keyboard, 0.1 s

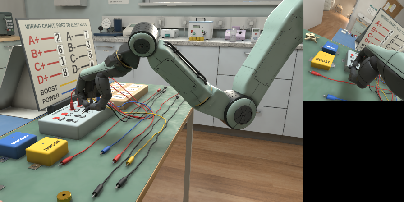R -177 257 720, -21 98 -2, -81 -16 56, 0, tips 23 44 129, 25 68 130, 8 54 75, -14 52 68. Base. Camera 1084, 0 30 95, 100 -1 0

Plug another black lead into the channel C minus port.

> a4 r11 w11 i6 q3 l1
